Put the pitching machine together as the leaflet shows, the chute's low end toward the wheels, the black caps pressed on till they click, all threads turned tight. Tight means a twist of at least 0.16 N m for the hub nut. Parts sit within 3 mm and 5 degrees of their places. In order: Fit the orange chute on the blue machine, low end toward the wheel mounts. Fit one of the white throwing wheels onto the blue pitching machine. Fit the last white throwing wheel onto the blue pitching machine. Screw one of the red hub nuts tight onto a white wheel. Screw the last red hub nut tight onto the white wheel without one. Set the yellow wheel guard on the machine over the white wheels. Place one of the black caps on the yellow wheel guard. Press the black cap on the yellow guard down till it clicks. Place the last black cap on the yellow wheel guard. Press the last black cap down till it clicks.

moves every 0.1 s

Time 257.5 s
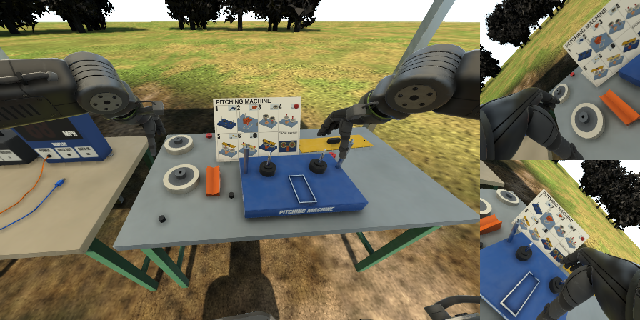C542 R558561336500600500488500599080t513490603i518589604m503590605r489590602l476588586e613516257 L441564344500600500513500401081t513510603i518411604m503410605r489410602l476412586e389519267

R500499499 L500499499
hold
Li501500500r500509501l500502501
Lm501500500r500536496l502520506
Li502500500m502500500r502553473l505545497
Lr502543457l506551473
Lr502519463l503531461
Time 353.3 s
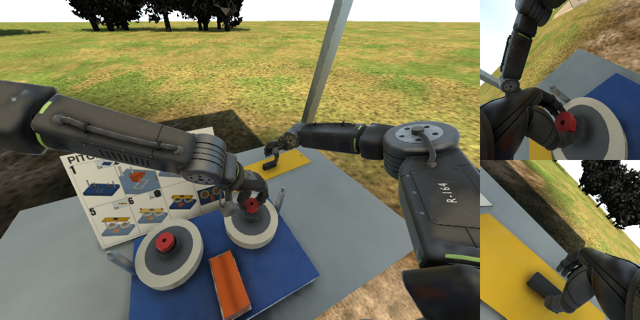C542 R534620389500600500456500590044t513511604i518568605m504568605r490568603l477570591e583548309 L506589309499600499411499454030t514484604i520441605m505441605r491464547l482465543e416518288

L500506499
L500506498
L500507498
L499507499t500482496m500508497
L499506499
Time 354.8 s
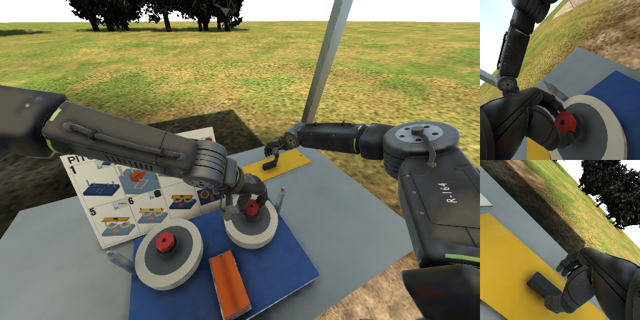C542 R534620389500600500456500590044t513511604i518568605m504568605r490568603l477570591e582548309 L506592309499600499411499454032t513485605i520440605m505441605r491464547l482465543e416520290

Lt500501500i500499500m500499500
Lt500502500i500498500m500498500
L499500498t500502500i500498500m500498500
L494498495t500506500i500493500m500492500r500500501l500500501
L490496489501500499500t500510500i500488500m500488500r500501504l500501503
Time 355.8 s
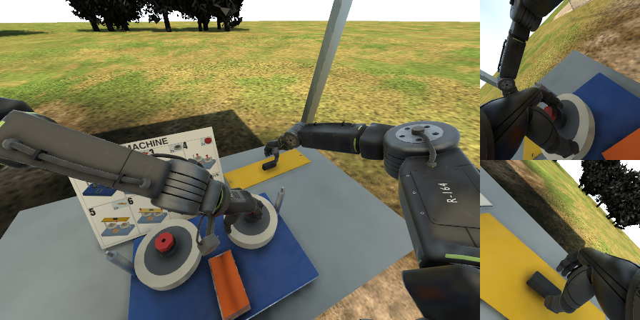C542 R534620389500600500456500590044t513511604i518568605m504568605r490568603l477570591e582548309 L498592297500600500411500454062t513497605i520424606m506420606r491466554l482467548e409518285

L470500515m499508499l500500501
L478500532m498505499l500500501
L489501541m498501500l500500501
L506502536m498498501e512503511
L519501524m499498501
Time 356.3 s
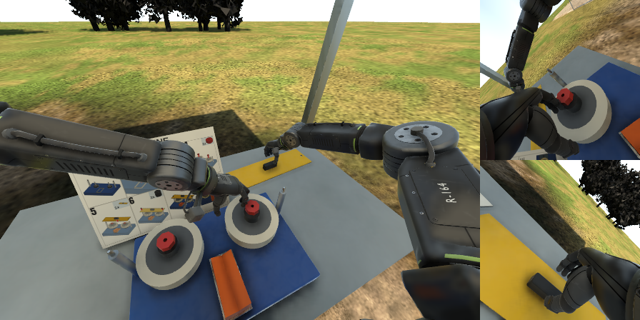C542 R535620389500600500456500590044t513511604i518568605m504568605r490568603l477570591e583548309 L493592310501600499411500454056t513497605i520430606m505427605r491466555l482468550e404521283

L528500503i500494499m500498500
L529500484i501492499m500498500
L523499466i502492499
L513499455
L496499459m501502500e495495494
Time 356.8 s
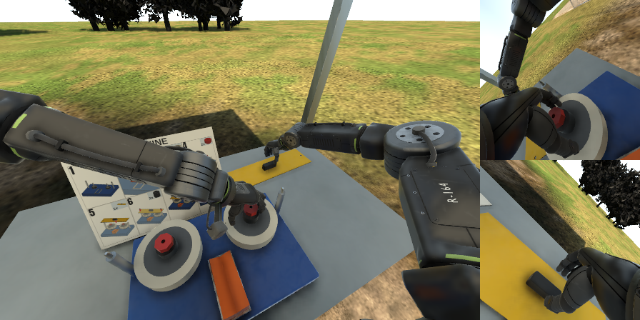C542 R534620388500600500456500590044t513511604i518568605m504568605r490568603l477570591e582548308 L502592301500600500412500453066t513497605i520420605m504416605r491466555l482468550e412518286

L481500472i501503501m502509500e483497488
L471500496i500504501m501510500
L470500517m500504500
L479501533
L491501539m498498500
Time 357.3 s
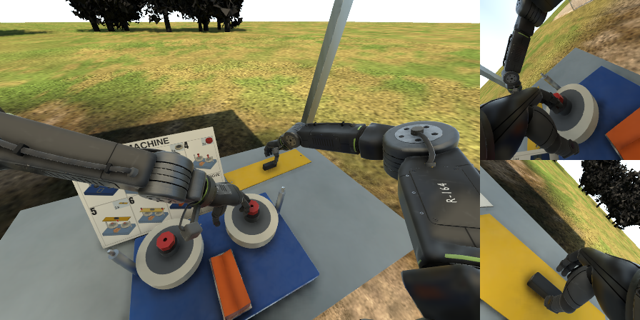C542 R535620389500600500456500590044t513511604i518568605m504568605r490568603l477570591e583548310 L492592304501600500411501454057t513497605i520426606m506428605r491466555l482468550e404518282

L507501534m498496501
L519501523i500496499m499497500
L527500503i500493499e527494514
L529500484i501491499
L524499466i502492499
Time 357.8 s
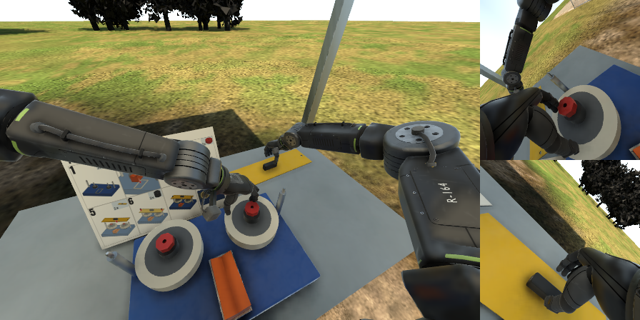C542 R534620388500600500456500590044t513511604i518568605m504568605r490568603l477570591e583548308 L500592308500600499412500453063t513497605i517419604m505424605r491466555l482468550e411518285

L514499455i503498500
L496499459i503503501m501502500
L480500472i501503501m502509500
L471501496i501504501m501510500
L470501517i500503500m500508500e477501485
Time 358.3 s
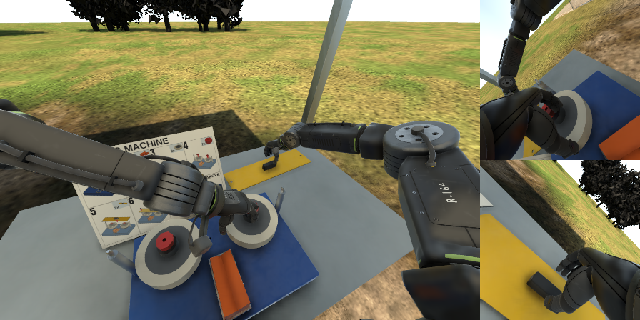C542 R534619389500600500456500590044t513511604i518568605m504568605r490568603l477570591e583548309 L496592298501600500411500454060t513497605i520423606m507425605r491466555l482468550e408517283

L480501532m499502500
L491501539
L507501534m498496501
L519500524m499497500
L529500504i500493500m500498500
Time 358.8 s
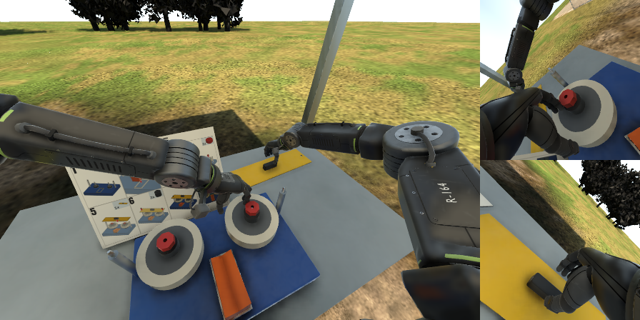C542 R535620389500600500456500590044t513511604i518568605m504568605r490568603l477570591e583548309 L495592311500600499411500454057t513497605i519430605m505425605r491466555l482468550e408518283

L533499488i501491500e531491513
L525499483i502492500
L514499487i502497500
Li501501500
Li500503500
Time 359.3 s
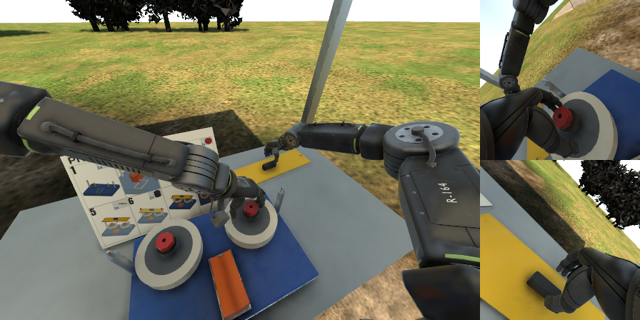C542 R534620389500600500456500590044t513511604i518568605m504568605r490568603l477570591e582548309 L502593307500600500411500454062t513497605i520421605m505424605r491466555l482468550e415516287

Li500504500
L500500496
L500499481
L498499467
L489499464
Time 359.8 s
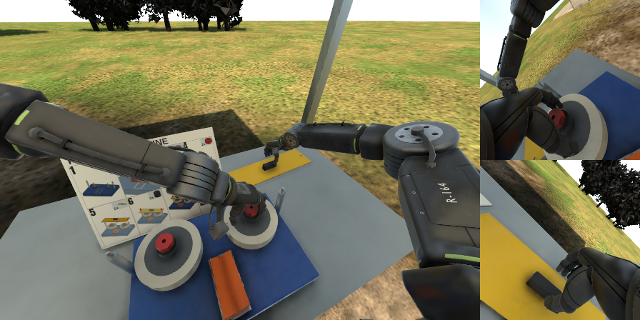C542 R534620388500600500456500590044t513511604i518568605m504568605r490568603l477570591e582548309 L502593301500600500411500454063t513497605i520424605m505418605r491466555l482468550e414515286

L478500472m501507500
L470500494m500509500e475499483
L469500515m500509500
L478500532m499505500
L490501540
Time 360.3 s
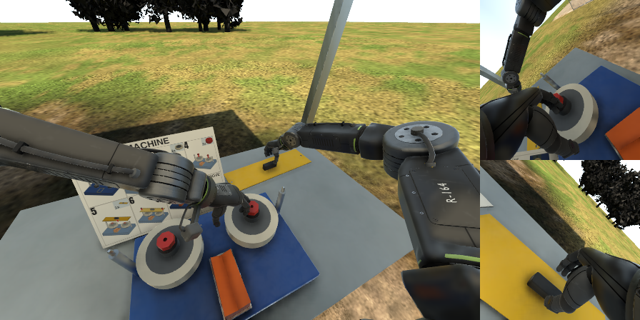C542 R535620389500600500456500590044t513511604i518568605m504568605r490568603l477570591e583548310 L492592304501600500411500454057t513497605i520426605m506429605r491466555l482468550e406515281

L507501535m498498500
L519500523i500495500m500496500
L527500502i500493500m500496500
L529500486i501492499e528491510
L529500484i502493499
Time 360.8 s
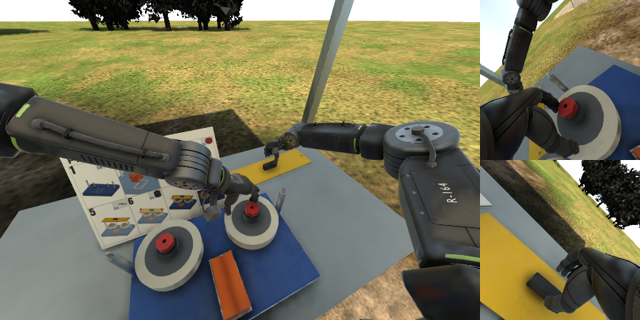C542 R534620388500600500456500590044t513511604i518568605m504568605r490568603l477570591e583548308 L500593308500600499412500453062t513497605i517421605m505425605r491466555l482468550e413515284

L526500490i504498500
L517500499i503501500
L506501504500497500500i500503500
L500501503500480501500e503508507
L498500500500460500500i499503500
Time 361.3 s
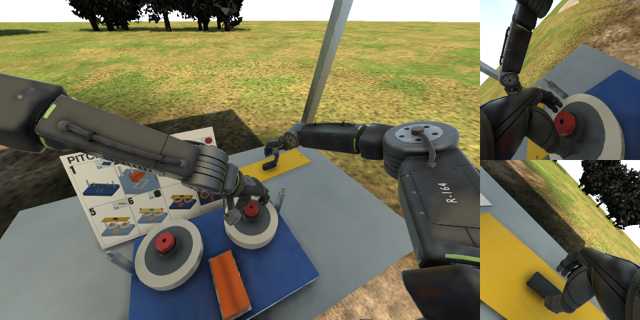C542 R534620389500600500456500590044t513511604i518568605m504568605r490568603l477570591e583548309 L505593309499600499418498443060t513497605i520423605m505425605r491466555l482468550e420515288

L500499499501444500500
L501498499502438499500e540494509
L501498499502436500500e554485504
L500498499501435500500e564477496
L500499499501435501500e562487498
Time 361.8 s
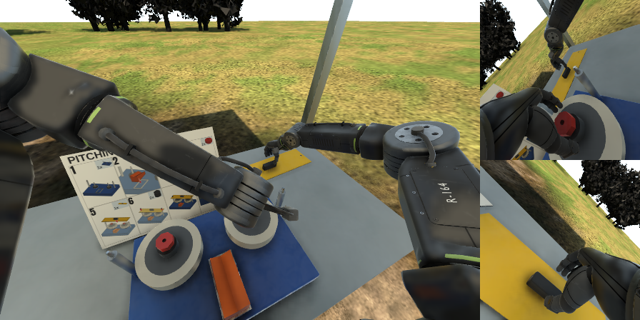C542 R534620389500600500456500590044t513511604i518568605m504568605r490568603l477570591e582548309 L506593309501600499497499400060t513497605i520425605m505425605r491466555l482468550e436512290

L499499499501437501500
L499499498501455501500e538501500
L498500498501476501500
hold
L499500498
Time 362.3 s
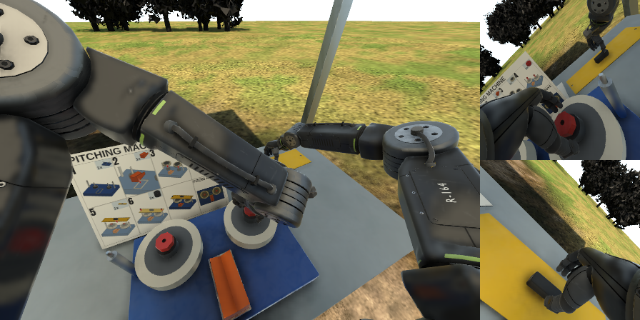C542 R534620389500600500456500590044t513511604i518568605m504568605r490568603l477570591e582548309 L505593309500600500546500411060t513497605i520425605m505424605r491466555l482468550e451510289

hold
Lt500499499i500504500m500502500
Lt500496499i500507500m500505500
Lt499495500
Lt499494500i500506500m500505500
